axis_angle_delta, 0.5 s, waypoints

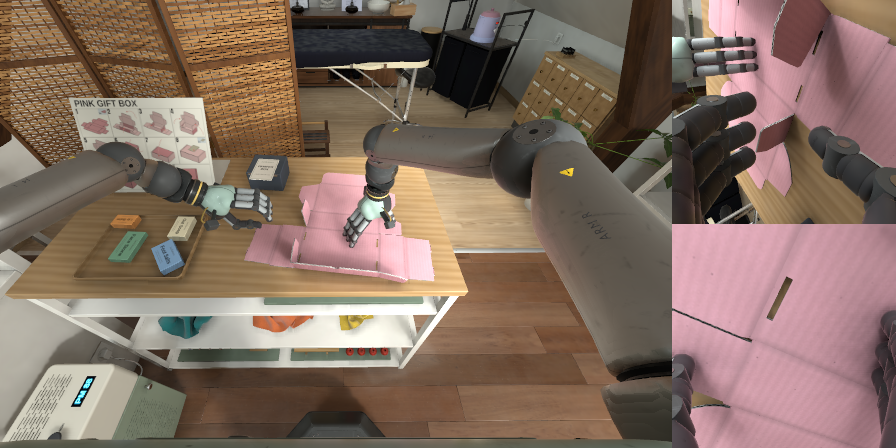R 647 -105 877, 1 1 -100, -40 92 0, 126, tips 0 -76 145, 23 74 147, 0 74 146, -23 74 147. L 599 197 982, 10 -77 -64, -10 63 -77, 37, tips 0 27 144, 23 -28 146, 0 -28 146, -23 -28 146. Base. Head 0 49. Camera 131 2 1492, 66 0 -75, 0 -100 0

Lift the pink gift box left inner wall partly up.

right position: -0.3 0.0 -1.2; rotation: -0.79 -0.29 0.54 1.1; thumb: 0.0 0.2 0.1; index: 0.0 -0.1 0.0; middle: 0.0 -0.2 0.1; ring: 0.0 -0.1 0.0
left position: 2.1 6.2 -8.0; rotation: -0.83 -0.26 -0.49 1.3; gripper: 3.9; thumb: 0.0 0.2 0.1; index: 0.0 0.0 0.1; middle: 0.0 0.0 0.1; ring: 0.0 0.0 0.1
base: 0.0 0.0 0.0
head: 0.1 -0.1
